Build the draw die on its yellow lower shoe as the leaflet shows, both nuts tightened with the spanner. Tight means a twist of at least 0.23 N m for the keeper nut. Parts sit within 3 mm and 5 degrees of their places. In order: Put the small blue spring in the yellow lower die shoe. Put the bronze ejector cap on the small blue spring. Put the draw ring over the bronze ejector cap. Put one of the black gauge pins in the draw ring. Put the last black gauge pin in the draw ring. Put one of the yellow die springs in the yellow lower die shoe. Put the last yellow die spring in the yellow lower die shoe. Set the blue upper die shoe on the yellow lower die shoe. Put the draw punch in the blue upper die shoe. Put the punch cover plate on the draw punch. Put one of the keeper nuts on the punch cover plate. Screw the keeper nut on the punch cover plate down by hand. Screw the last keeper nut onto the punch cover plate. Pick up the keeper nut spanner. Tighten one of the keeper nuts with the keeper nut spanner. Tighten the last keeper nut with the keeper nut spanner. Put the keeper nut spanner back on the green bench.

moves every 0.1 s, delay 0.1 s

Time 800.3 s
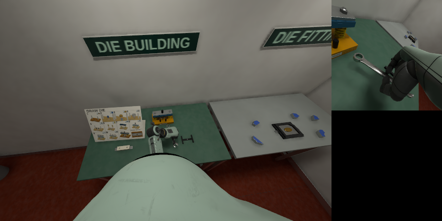C552 R516714348510599504591489540003t523539629i524570632m508553578r487551569e500668247 E494552

R518496499501482500500
R518496499501482500500
R518496499501482499500
R517497500501482499500
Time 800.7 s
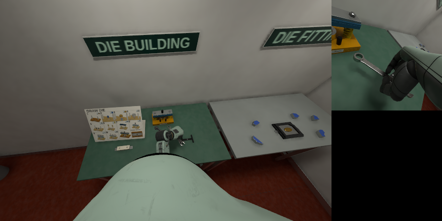C552 R525712348508599507574489566003t523539629i524570632m508553578r487551569e501668235 E494552

R517498500500483500500
R518499499500483500500
R518500499501482500500
R518501500501482500500
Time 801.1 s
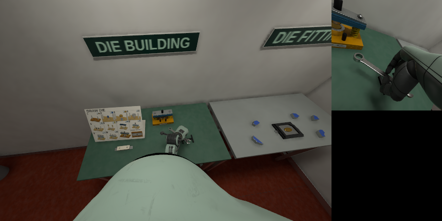C552 R533712348506599509553489584003t523539629i524570632m508553578r487551569e499667231 E494552

R518501500500482500500
R518502499500482500500
R519503500501482500500
R519504500501482499500
